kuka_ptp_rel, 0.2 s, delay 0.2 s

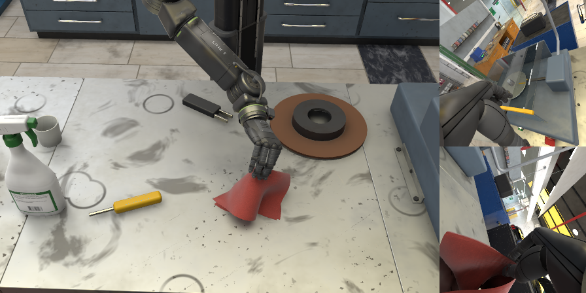R joints 35 75 -69 88 -20 -42 90, 530 -566 103, 34 -55 -77, 88 -9 46, 0, tips 12 29 105, 18 40 105, 3 41 105, -11 38 102, -23 40 92. L joints 123 11 -110 87 87 -69 77, 568 -30 399, 0 0 -100, -100 0 0, 81, tips 13 10 103, 18 -89 104, 3 -90 105, -11 -90 102, -24 -88 86. Torso joints 867. Camera 939 -1079 827, -52 49 -70, 68 73 0

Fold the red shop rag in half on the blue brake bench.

R: PTP_REL {A1 -0.87, A2 -1.13, A3 -0.05, A4 3.81, A5 7.04, A6 -6.01, A7 -0.45}
